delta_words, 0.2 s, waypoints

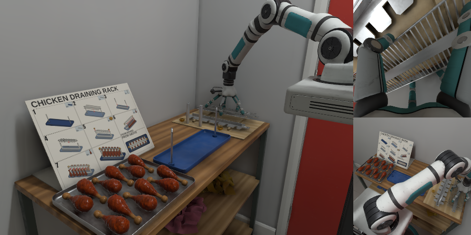R 298 401 1414, 0 100 0, 57 0 82, 129, tips 0 -70 149, 114 -37 128, 42 60 147, -42 60 147, -112 -36 129. Base. Camera 1234, 1 30 95, 100 -2 0

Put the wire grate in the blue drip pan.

R left 12 up 38 near 29 ccw 6 close 15t500516500i500500501m495490501r505490501l500500500 B500500500
